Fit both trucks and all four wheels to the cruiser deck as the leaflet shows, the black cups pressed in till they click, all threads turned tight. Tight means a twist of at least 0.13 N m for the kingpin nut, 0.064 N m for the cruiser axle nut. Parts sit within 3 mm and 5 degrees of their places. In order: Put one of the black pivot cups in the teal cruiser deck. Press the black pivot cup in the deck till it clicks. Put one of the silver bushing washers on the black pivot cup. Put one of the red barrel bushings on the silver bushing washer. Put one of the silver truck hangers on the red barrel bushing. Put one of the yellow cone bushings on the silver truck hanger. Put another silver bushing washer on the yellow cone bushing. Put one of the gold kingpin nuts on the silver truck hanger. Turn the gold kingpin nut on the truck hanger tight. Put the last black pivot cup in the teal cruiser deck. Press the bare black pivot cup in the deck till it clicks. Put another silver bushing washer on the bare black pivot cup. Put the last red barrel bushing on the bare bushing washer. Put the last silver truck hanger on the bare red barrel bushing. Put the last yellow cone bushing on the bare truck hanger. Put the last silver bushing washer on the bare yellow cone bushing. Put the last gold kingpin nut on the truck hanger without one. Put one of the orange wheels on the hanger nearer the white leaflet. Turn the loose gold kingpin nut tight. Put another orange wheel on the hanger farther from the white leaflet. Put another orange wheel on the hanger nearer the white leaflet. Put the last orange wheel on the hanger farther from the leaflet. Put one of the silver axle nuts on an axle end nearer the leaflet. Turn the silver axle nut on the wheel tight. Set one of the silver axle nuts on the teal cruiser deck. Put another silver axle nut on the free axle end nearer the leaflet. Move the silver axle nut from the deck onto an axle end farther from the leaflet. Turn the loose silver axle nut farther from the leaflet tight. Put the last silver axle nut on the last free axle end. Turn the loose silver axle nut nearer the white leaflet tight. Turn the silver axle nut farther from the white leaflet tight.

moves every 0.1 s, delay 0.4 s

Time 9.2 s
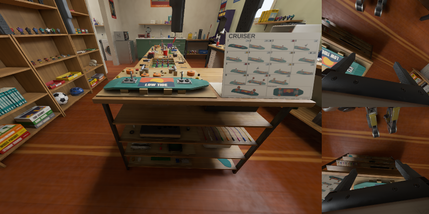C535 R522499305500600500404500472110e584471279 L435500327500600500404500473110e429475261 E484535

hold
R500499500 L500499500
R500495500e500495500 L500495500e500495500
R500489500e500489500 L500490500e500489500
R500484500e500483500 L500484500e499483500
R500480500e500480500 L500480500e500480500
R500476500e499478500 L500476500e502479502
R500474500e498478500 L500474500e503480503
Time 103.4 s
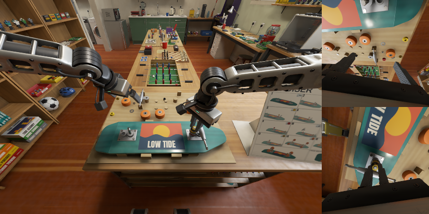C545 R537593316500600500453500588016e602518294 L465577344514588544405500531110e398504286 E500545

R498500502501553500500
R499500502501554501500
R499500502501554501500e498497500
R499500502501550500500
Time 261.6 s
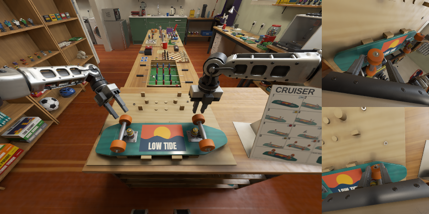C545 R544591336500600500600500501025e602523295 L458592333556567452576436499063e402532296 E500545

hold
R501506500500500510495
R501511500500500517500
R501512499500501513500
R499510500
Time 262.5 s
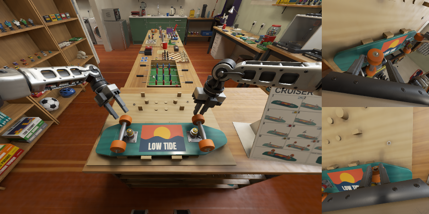C545 R545595336484599500599516500020e608527291 L458592333556567452577436499063e402532296 E500545

R500500500
hold
hold
R500500500500500498500
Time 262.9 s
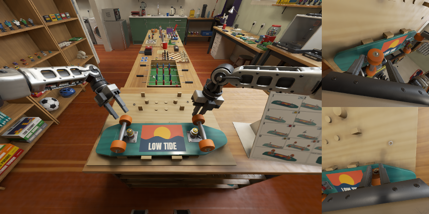C545 R544598336483599500599517500020e607529291 L458592333556567452576436499063e402532296 E500545

R501500500500499488500
R501500500500499476500
R502500500500500470500e458483528
R501500500500500472500
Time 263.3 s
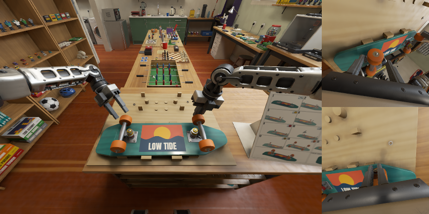C545 R544598336483599500599517500012e607529291 L458592333556567452576436499063e402532296 E500545

R501499500500501482500
hold
R500499500500500498500
hold
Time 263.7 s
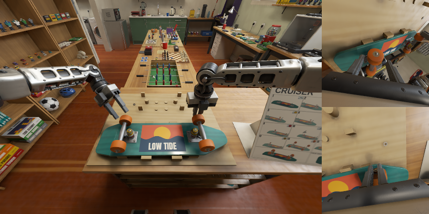C545 R545598336512599500599488501013e597524299 L458592333556567452576436499063e402532296 E500545

R500499500500500499500
R500499500500500500510
R500499500500500499509
R500499500500500499500
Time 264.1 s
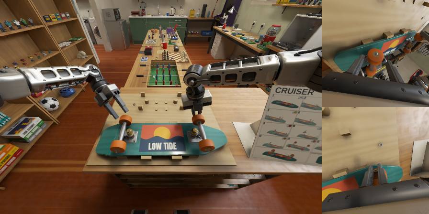C545 R545598336528596500596472500013e589522303 L458592333556567452576436499063e402532296 E500545

hold
R500499500
R497492500
R495485500
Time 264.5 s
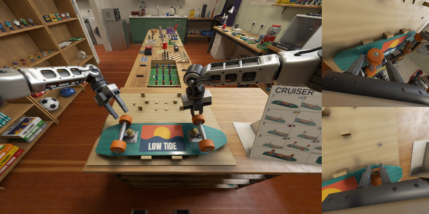C545 R545598336528596500596472500022e589522303 L458592333556567452576436499063e402532296 E500545

R494481499
R495482502501500500500
R497491520505502502500
R499503539509504505500
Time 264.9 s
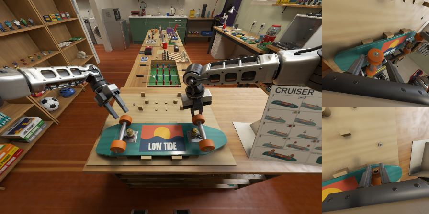C545 R545597336528596500596472500022e589522303 L458592333556567452576436499063e402532296 E500545

R503515554514505508500
R505522562517506509500
R506528565518506510500
R505531562517506511500e491523505
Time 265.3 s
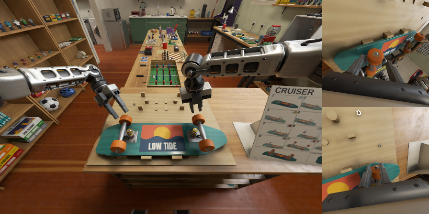C545 R543590340527596503596473498022e588519303 L458592333556567452576436499063e402532296 E500545

R504527548514505509500
R503520531510503506500
R502512515506501504500
hold
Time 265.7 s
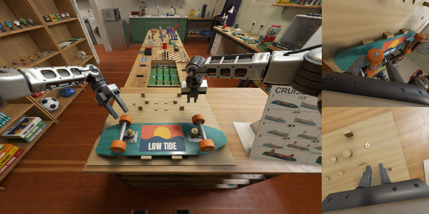C545 R544600368514596525598490484022e585529305 L458592333556567452576436499063e402532296 E500545

hold
hold
R499506503
R497512506
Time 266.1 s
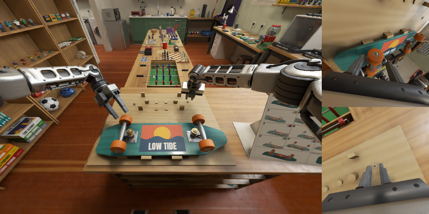C545 R546608380508593536598500479022e583533306 L458592333556567452576436499063e402532296 E500545

R497515504
R499514501
R501511500
R500506500
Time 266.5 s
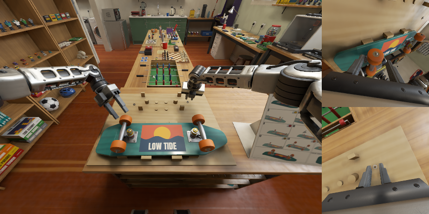C545 R545608380507593537598501479022e583534306 L458592333556567452576436499063e402532296 E500545

hold
hold
hold
R500501500500500500478
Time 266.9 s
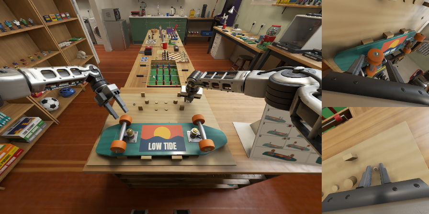C545 R545614381507593536598501479022e580538306 L458592333556567452576436499063e402532296 E500545

hold
hold
hold
hold
hold
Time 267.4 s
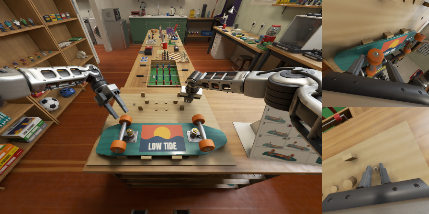C545 R545615381507593537598500479012e580538306 L458592333556567452576436499063e402532296 E500545

R500495500
R498489498500499500500
R493482490498494499500
R486478479496487499500
R478477467494475499500
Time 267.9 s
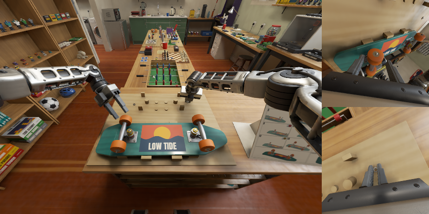C545 R545615381507593537598500479012e580538306 L458592333556567452576436499063e402532296 E500545

R471478457492463498500
R468481453493458499500
R467485451494457500500
R466489450496456501500
